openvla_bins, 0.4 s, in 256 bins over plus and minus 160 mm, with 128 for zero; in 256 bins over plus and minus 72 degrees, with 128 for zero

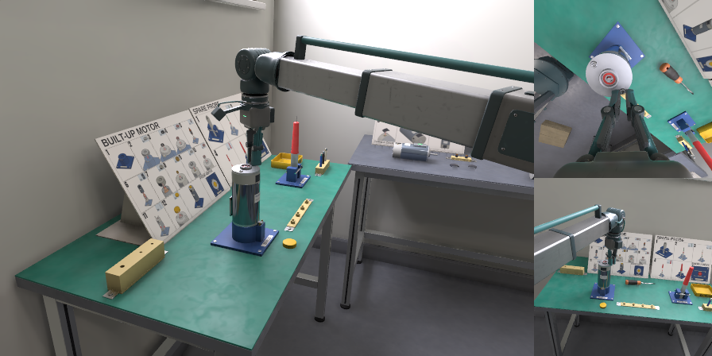R -32 -48 953, -2 94 35, -47 -32 82, 8. Base. Camera 500, 2 -94 -35

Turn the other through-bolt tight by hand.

123 126 132 130 45 97 33 128 128 128
